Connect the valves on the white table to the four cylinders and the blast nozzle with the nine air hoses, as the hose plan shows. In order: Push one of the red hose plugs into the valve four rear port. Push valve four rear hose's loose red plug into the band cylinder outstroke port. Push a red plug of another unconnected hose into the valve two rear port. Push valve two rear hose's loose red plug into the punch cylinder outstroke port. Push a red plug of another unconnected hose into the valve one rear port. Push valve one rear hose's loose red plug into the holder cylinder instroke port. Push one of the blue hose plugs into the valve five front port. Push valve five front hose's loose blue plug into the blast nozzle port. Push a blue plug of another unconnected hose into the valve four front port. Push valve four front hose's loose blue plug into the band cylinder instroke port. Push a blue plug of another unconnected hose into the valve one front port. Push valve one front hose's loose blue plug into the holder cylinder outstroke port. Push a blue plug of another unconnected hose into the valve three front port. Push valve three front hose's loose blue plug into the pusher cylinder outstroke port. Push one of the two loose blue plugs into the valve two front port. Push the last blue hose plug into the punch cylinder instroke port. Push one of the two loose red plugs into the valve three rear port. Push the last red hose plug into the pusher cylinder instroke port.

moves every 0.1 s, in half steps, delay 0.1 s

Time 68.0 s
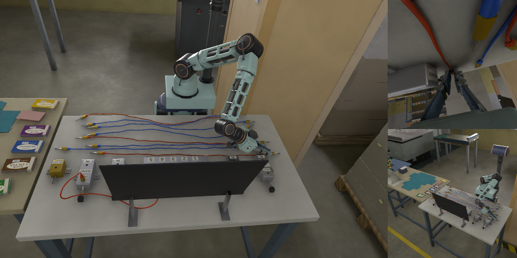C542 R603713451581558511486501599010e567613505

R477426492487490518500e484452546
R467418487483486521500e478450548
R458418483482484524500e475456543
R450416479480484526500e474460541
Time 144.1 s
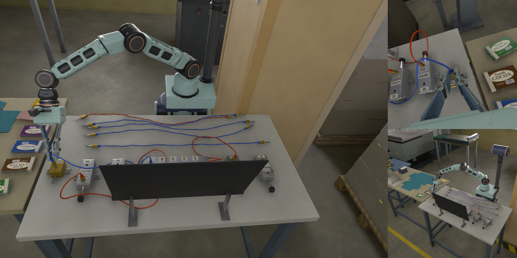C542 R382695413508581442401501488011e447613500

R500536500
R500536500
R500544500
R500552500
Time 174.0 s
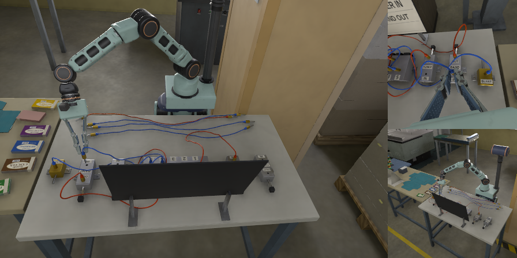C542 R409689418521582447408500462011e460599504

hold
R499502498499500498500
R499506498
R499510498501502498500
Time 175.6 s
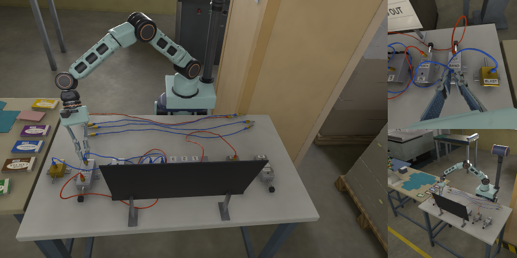C542 R409697417523581446407501463011e457602502

R498550501
R500554500e496518480
R500556500
R500550500
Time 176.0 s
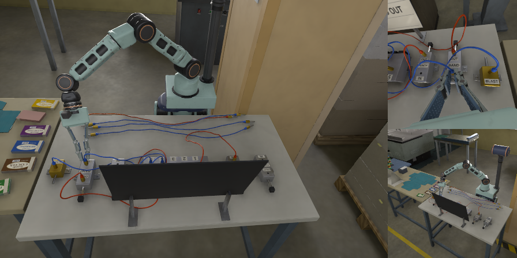C542 R409699417523580444407500462011e456603502

hold
R500530500
R500516500
R500506500
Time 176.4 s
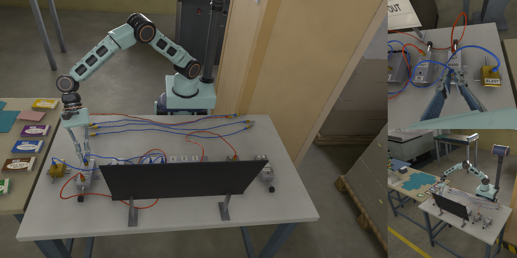C542 R409700417523580445407501463011e456603501

R500498500
R500496500
hold
hold
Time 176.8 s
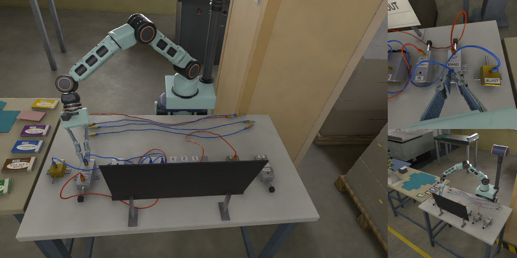C542 R409699417523582447407502463011e457603501

R500502500
R500508500
R498512501
R498518501
R500524500
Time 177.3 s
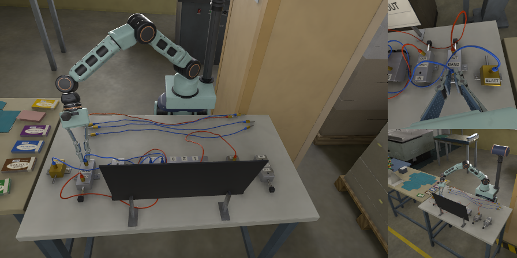C542 R409699417523582447407501463011e457603501

R500528500
R500534500
R500538500
R500544500
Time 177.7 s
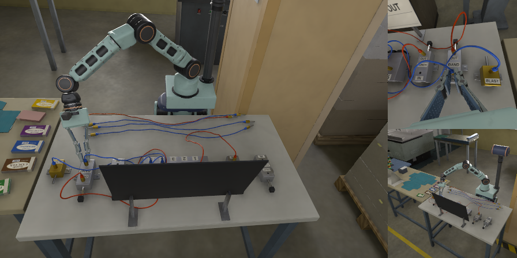C542 R409700417523580445407501462011e456603501

R500548500
R500550500
R500546500
R500530500
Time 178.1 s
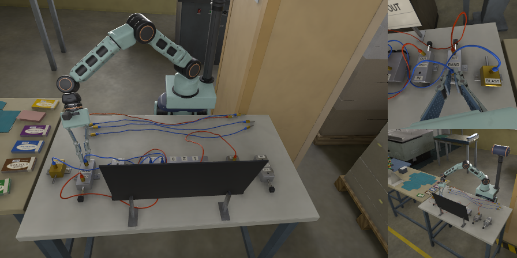C542 R409700417523580444407500462011e455603502

R500514500
R500502500
R500494500
hold
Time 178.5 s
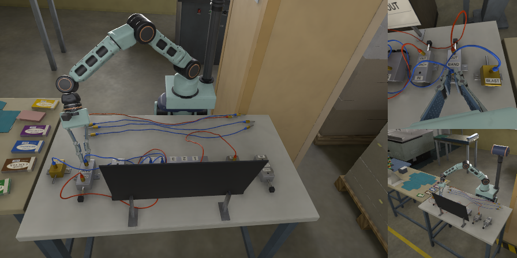C542 R409700417523581446407501463011e456603501

R500494500
hold
hold
R500500500500500500500
hold
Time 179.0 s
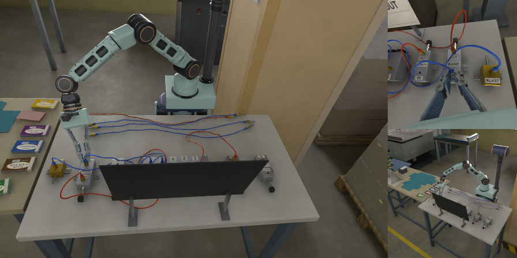C542 R409700417523582447407502463011e457603501

hold
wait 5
R500500500500500500513
hold
hold
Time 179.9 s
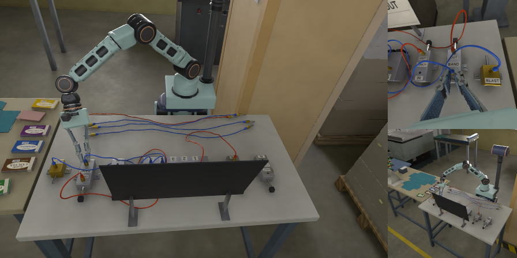C542 R409700417522582447407501463016e457603501

hold
R499498502
R495480512
R490460522
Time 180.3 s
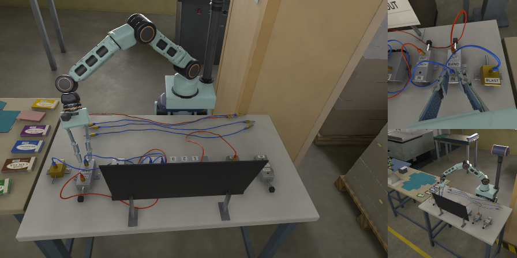C542 R409699418523582448407502463024e457603501

R486442531
R484432538499500498516
R482422538
R483410536
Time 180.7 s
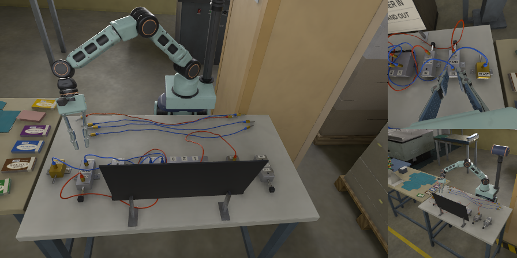C542 R406686425523582447407502463030e459598506

R488406530
R489406528
R490416524
R491426521
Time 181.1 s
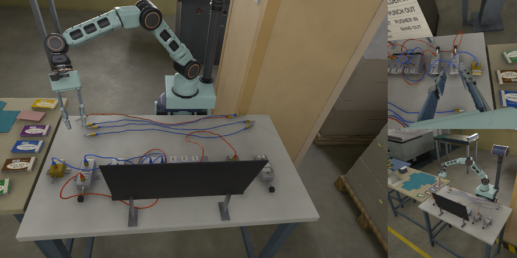C542 R403665431523582447407502463040e462593512

R492442517
R494460510
R497482503
R500496500
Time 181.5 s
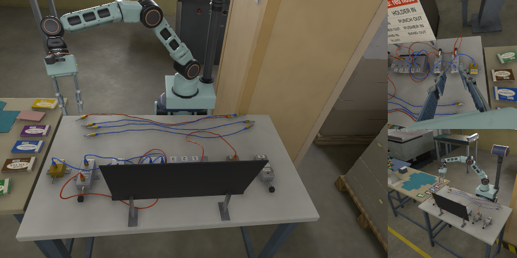C542 R402654434523582447407502463040e462592514

hold
R500500500
B499500500
B491499500
B478499500
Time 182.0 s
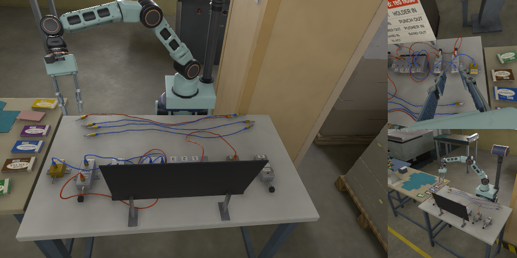C542 R402654435523582447407502463040e462592514

B464498500
B452497500
B444496500
B440496499
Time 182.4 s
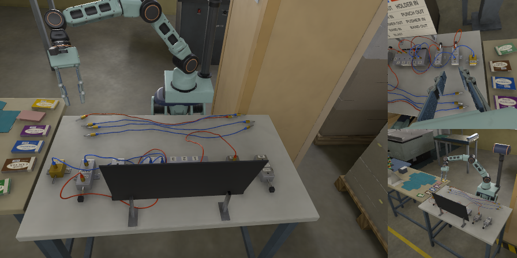C542 R399654451523582447407502463040e460592528

B441496499
B445496500
B453497500
B464498500
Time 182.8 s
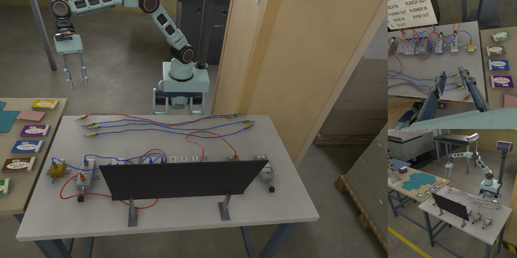C542 R394654477523582447407502463040e455592554

B477499500
B491499500
hold
hold
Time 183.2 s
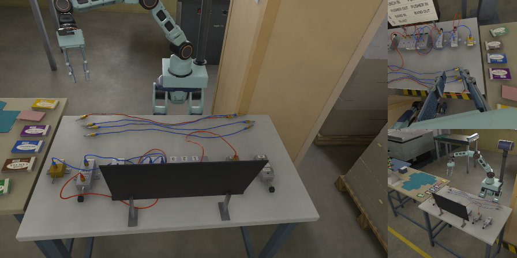C542 R393654485523582447407502463040e453592565

hold
hold
hold
hold
R502504499502496506518
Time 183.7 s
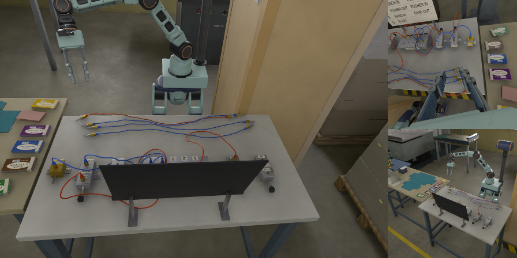C542 R393654485523582447407502463040e453592564

R505506496505492511500
R509510493509488516500
R510514491510484520500
R510516491511482524500
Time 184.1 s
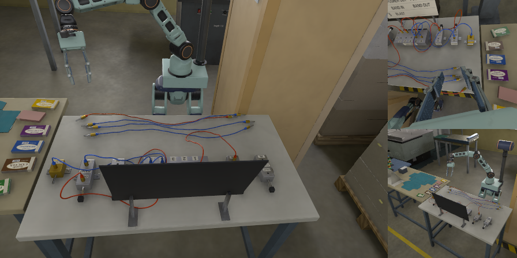C542 R393655484521584450409498459052e455591564

R512518490512480528500
R512518490512480528500
R512516490512480528500
R512516492512480528500
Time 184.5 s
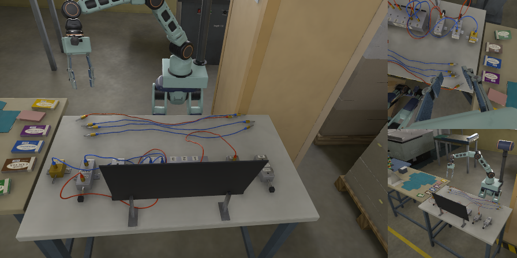C542 R396659482509592461418484444058e460589561

R512516492512480528500
R512516490512480528500
R512518490512480528500
R512518490512480528500
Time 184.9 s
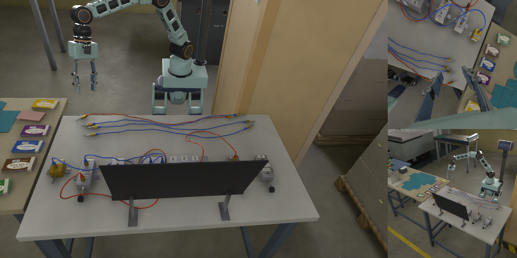C542 R398663480495595470433475430058e467587560

R510516491514480527500
R512516490514480527500
R512518490512480526500
R512518490512480528500
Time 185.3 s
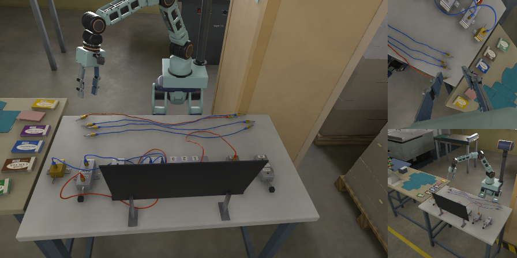C542 R401666478479595478450470418058e473586559

R510516491512480528500
R511516488512480528500
R512516490512480528500
R512516490512480528500
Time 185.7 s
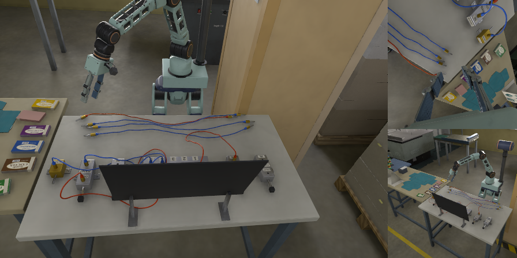C542 R403670476463591482470470409058e479585558

R512516490512480526500
R512516490512480526500
R510516491512480528500
R512516490512480528500
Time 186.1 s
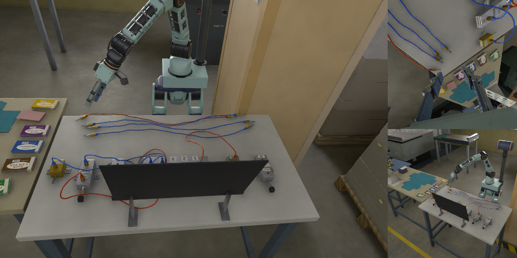C542 R406674474448584483491474404058e485584556

R511518488512480528500
R510520491512480528500
R512528490514480527500
R512550490512482526500
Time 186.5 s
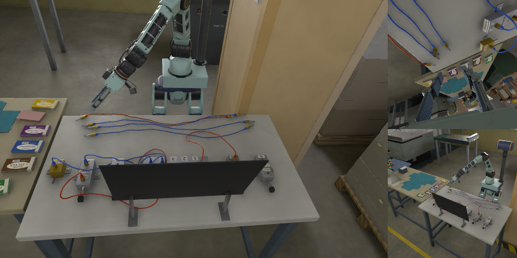C542 R408677472436574481508483402058e492585553

R509574489512482526500
R508582491510484522500e562550432
R507578494507486519500e564558434
R505562496506490513500e554552447
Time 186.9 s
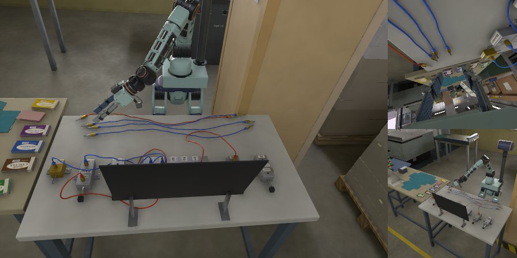C542 R410691469425562477526496403058e502593541

R504544499505494509500e539542462
R500522500
hold
hold
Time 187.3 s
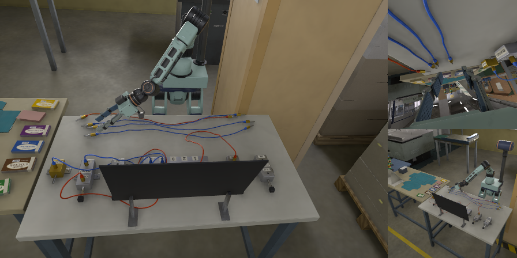C542 R411701469422557475531501405058e511602533

hold
hold
hold
R495508497500498500464
R490518494
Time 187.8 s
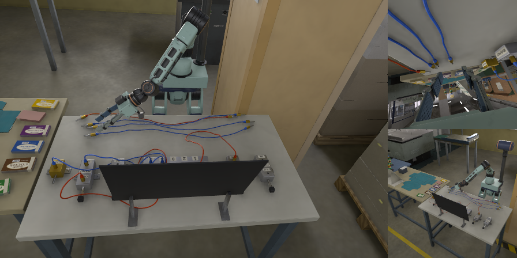C542 R411702469422557475531501405058e511602533

R488524493
R486528494498500501500
R489530497
R495530497
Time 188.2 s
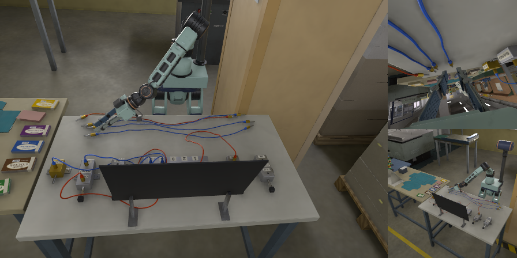C542 R408706467422557474532501405022e511607528

R499526498
R500522500
R500516500
R500514500
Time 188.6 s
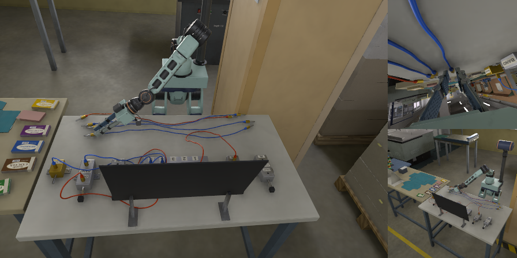C542 R408712467422557474532501405022e514613524

hold
R502506499
hold
R502506499499498498490
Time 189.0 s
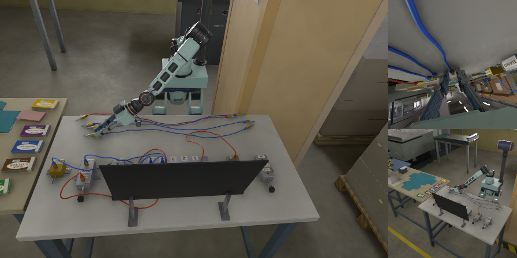C542 R408713467422556474532501405022e515614523

R502506499499498498490
R501506498499500498479
R501504498
hold
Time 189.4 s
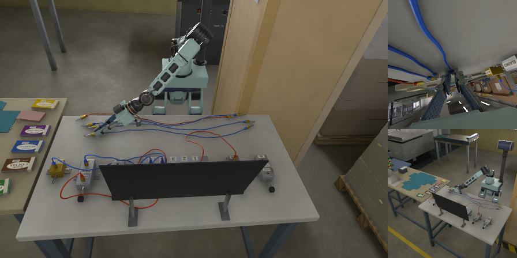C542 R407714468422556474532500405011e516615523

hold
R503494497501500498500
R503476497500502494500
R506452498497506490500
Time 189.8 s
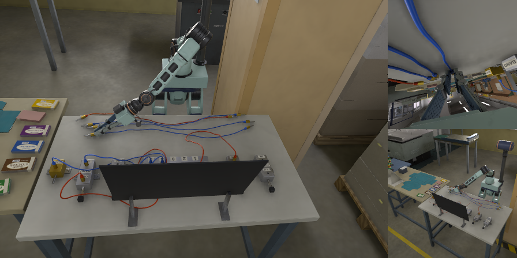C542 R408713467422557474532500405010e514614524

R517434495498508484500
R530424489498510478500
R544418485496512472500
R553416483496514470500
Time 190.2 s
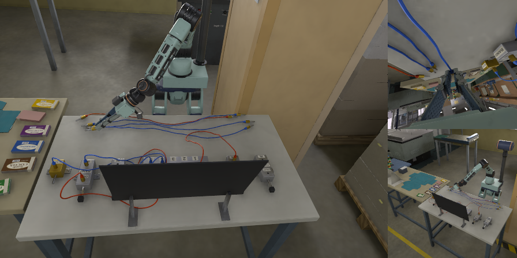C542 R412701466427565477526495404010e501597536

R557416480495514468500
R557420480495514468500
R557420480495514468500
R557420480496514470500
